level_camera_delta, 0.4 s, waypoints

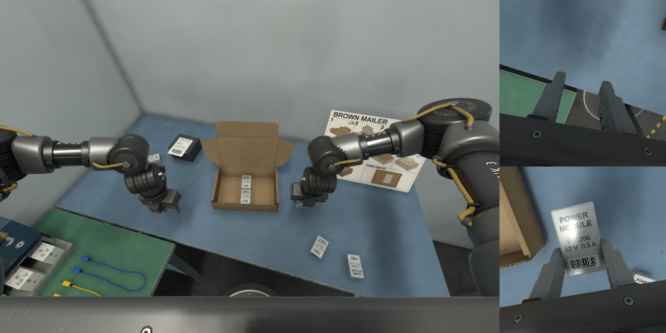R 194 630 333, 3 98 22, 99 -1 -10, 41. L -283 628 294, 0 100 3, 99 0 -14, 40. Base. Head 0 52. Camera 751, 0 79 62, 100 0 0

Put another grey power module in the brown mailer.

R362499584500494501494 L500500500 B500500500
